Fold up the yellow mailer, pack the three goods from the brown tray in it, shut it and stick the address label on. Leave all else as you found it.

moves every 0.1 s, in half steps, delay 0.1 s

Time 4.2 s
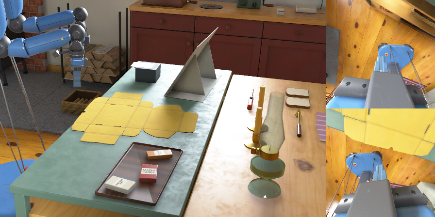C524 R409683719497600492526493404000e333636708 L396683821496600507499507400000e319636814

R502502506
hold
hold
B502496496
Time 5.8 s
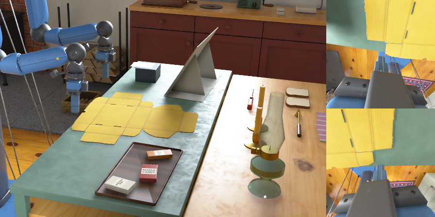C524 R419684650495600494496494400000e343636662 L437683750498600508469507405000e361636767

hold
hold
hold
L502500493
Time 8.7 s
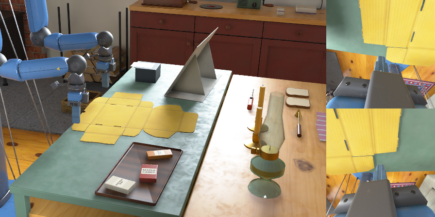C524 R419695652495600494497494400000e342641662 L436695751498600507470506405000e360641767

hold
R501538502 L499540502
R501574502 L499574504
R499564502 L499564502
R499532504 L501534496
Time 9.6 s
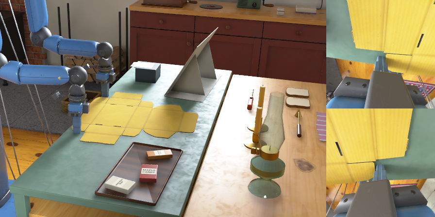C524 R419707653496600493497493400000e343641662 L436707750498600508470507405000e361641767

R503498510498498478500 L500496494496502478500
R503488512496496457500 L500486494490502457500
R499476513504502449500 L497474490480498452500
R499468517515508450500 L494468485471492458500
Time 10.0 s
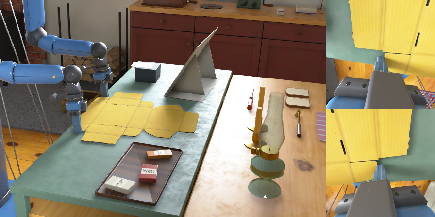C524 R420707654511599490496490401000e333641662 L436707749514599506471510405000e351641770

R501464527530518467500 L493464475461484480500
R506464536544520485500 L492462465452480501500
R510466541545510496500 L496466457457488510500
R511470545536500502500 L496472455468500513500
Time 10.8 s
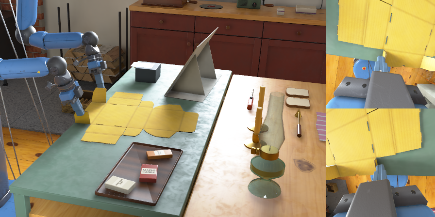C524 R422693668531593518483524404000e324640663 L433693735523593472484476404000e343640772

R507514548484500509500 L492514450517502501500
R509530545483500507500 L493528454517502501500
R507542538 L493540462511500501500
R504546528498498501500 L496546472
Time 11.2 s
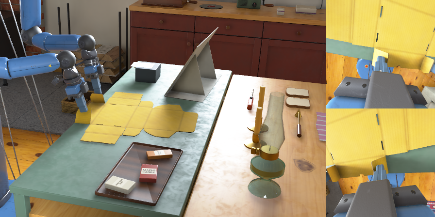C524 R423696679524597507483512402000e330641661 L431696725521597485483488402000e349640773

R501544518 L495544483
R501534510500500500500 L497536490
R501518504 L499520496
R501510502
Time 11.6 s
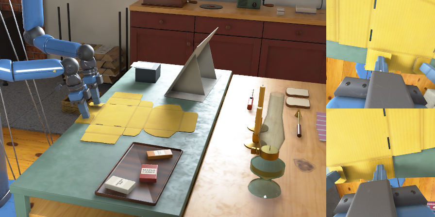C524 R424705684524597506483510402000e333641661 L430705720521597487484490402000e352641772

hold
R502500499 L502500499
R515458500 L513456496
R530412496 L527410494501500502500
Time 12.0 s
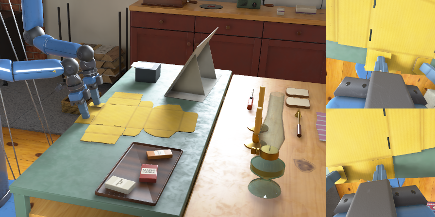C524 R424705684524597506483510402000e333641661 L430705720521597486483490402000e352641772

R540410480497498505500 L543408504504504505500
R546436464495494512500 L557438517509506508500
R559470450494494514500 L573472529511506509500
R568498439493494512500 L583496537511506509500
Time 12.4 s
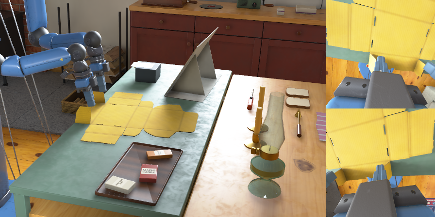C524 R432688680520598505485508401000e343641663 L439688721517598489481492402000e360641766

R569512435493494512500 L586510538509506510500
R565516436493494512500 L584516539511506509500
R563518436493494512500 L582520541511506509500
R563520436493494512500 L580520540511506509500
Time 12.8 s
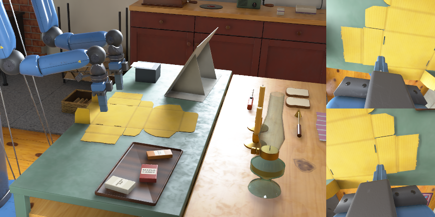C524 R447690666510600501489502401000e361638663 L458690729509599496477498403000e378638760

R563522436494494510500 L580520540510506507500
R563522436494494510500 L582520539510506507500
R563520436493494512500 L579522538509506510500
R560518441493494510500 L574520535509506508500
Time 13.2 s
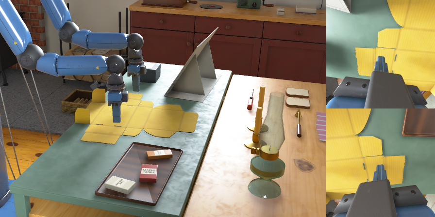C524 R461695652501600497494497400000e381630659 L476695738502600503472504404000e398630757

R537512462495496505500 L548512524507504504500
L515502508
R498498501
hold
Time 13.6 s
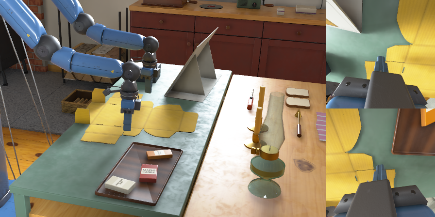C524 R470698643495600494497494400000e395621656 L487698743497600508469507405000e412621756

hold
hold
hold
R500502500 L502502499
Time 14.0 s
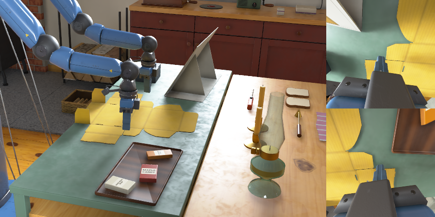C524 R469697643496600494497494400000e394621656 L486697743498600508469507405000e411622756

hold
hold
hold
R500500500
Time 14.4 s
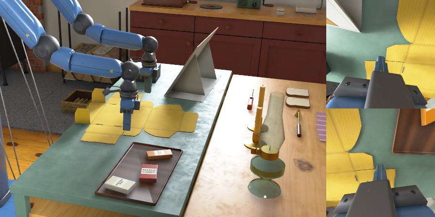C524 R469698643496600494497494400000e394621656 L486698743498600508469507405000e412622756

R502514501 L501514502
R505542503 L501544504500498500500
R505554503500498500500 L501556504
R503540503 L500542500
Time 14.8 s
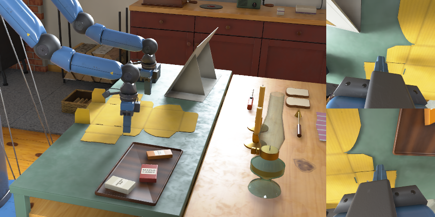C524 R470702644495600494497494400000e397620656 L486702744498600508470507405000e413620756

R502522508 L498520494
R502508514 L496506487
R502508520 L496504480
R502508516 L499504484
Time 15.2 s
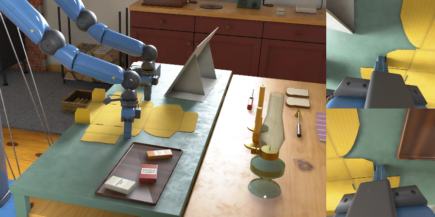C524 R470707645496600493498493400000e401616656 L486707743498600508470507405000e416618754

R503506512501500496500 L502504491498500494500
R503500512499498484500 L503498495495502483500
R503496512497496474500 L501492496495502474500
R501488510498498470500 L498486494494502471500
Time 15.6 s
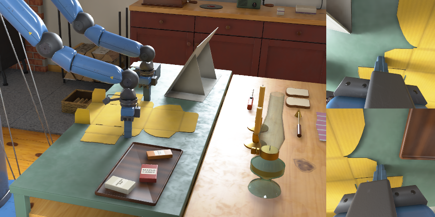C524 R471707646501600492497492400000e395621657 L486707741504600507471508405000e410622755

R499482511504502462500 L497480490484498465500
R500474515512506455500 L496474485475494462500
R501468525528516465500 L491468476464486475500
R502462535543522482500 L491462467453478497500
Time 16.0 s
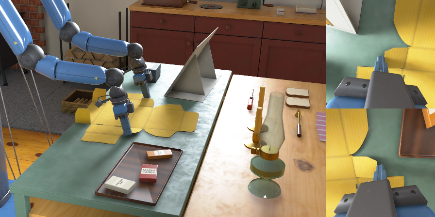C524 R471704647528596492493494400000e376633659 L486704741529596498475506403000e393633760

R506466542544512494500 L493466460455486509500
R506472544538500502500 L494472456465500514500
R507476548523496508500 L493476452483506513500
R509478545503496512500 L493476454501504510500
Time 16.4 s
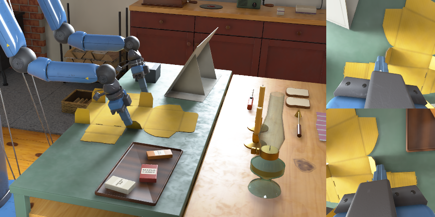C524 R471696655535592517484524404000e372634657 L484696733528592473485476404000e390635763

R506484550493496510500 L490484451510502507500
R505492553488498508500 L490494449514502504500
R506508550483500507500 L490508451518502503500
R507526546481500507500 L491526453520500503500
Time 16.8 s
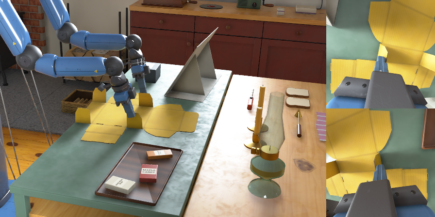C524 R473693666527595515484520403000e377632660 L483693722522595477484481403000e393633758

R507540538489498505500 L495538460513500501500
R506546529 L496546470
R502546520500500500500 L496544480
R501538512 L497538488
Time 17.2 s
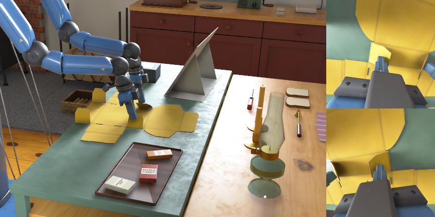C524 R475701674524597507484511402000e382630665 L481700713521597487484490402000e396630752

R500522506 L498524494
R499510502500500500500
L500508500
R498506501 L500506500
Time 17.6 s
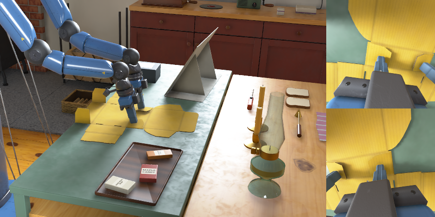C524 R475705676525597506484510402000e384629666 L481705712521597487484490402000e398629751

R499468502 L499468498
R501420504 L498418499501502502500
R510408497498500499500 L486404502514518504500
R516432489495500495500 L467428509529542508540
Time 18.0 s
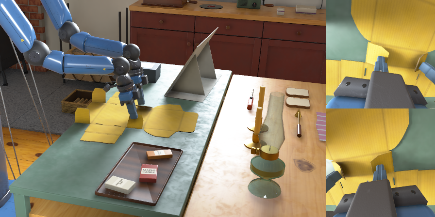C524 R475697676524597507484511402000e382630666 L481697712520597487483490402000e396631751

R530462481495500495500 L454464505527564509540
R543484475495500495500 L448496498517580508540
R550498471494500493500 L448518492510588507540
R548504470492500494500 L451526489509590508540
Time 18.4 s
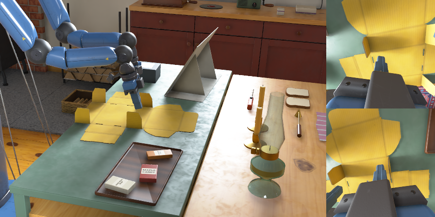C524 R481687672527596503484507401000e386628665 L471688712512599497442504418000e393631750

R537514471493500496500 L460534484509588508540
R525526472494502493500 L474542480508588506540
R511538474494502493500 L486548479506588507540
R502544477494500493500 L491548477506586507540
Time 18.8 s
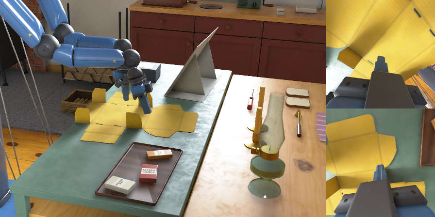C524 R490691666531595497484503401000e393623664 L463695709504600498404504473000e391632749

R500532485 L496532485505558505540
L498510494502522501538
L500500500500504500500
R496498501
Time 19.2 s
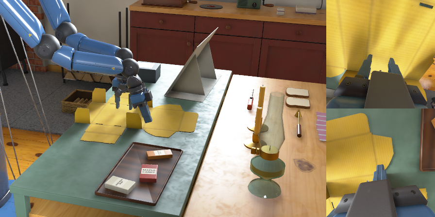C524 R491698662534594495484501401000e393623663 L462702706500600500401500516055e394630746

hold
hold
hold
hold
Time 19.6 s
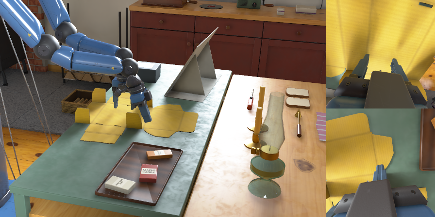C524 R490697663534594495484500401000e393623664 L462702706500600500401500516065e394630746

hold
R500498500 L498498501
hold
hold
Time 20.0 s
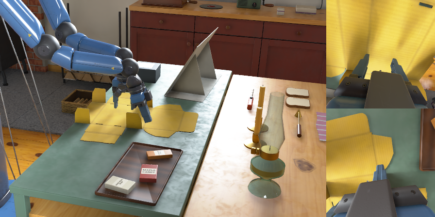C524 R490697663534594495484500401000e393623663 L462702706500600500401500516065e394630746

hold
R494498502 L501512504
R489498505 L500526506500502500500
R487500506498502501500 L499526504
R487498506 L501520502
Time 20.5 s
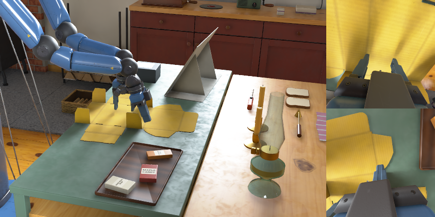C524 R489697663534594495484500401000e391624664 L462705707500600500401500517065e395630746

R483498505 L501518502
R478496504 L499520502
R480490504
R478488504 L499520504
